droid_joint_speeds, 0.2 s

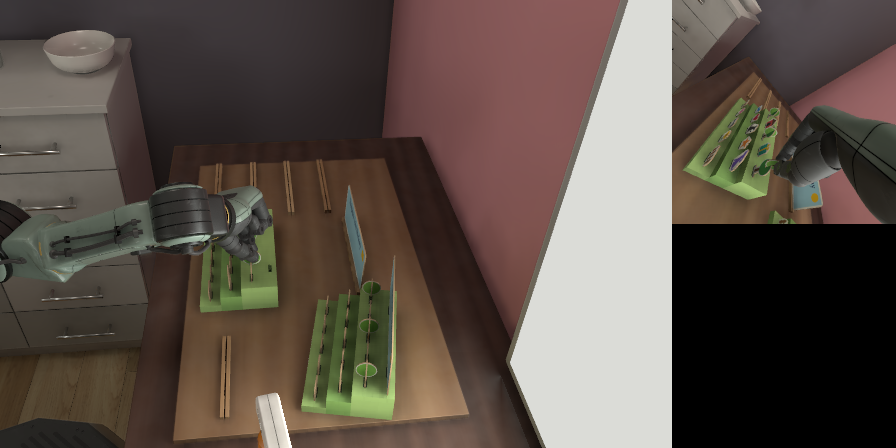R joints 71 18 99 53 -104 -88, 408 -411 128, 33 -16 -93, 82 54 19, 0, tips 19 47 149, 22 62 150, 8 54 76, -14 52 67. Torso joints 719. Base. Camera -143 -947 797, 65 43 -63, 58 -82 3

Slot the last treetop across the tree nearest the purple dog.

[-0.01, -0.01, -0.01, -0.01, 0.02, -0.01, 1.00, 0.000, 0.000, 0.000, 0.000, 0.000, 0.000, 0.000, 0.000, 0.000, 0.000, 0.000, 0.000, 0.000, 0.000, 0.000, 0.00]
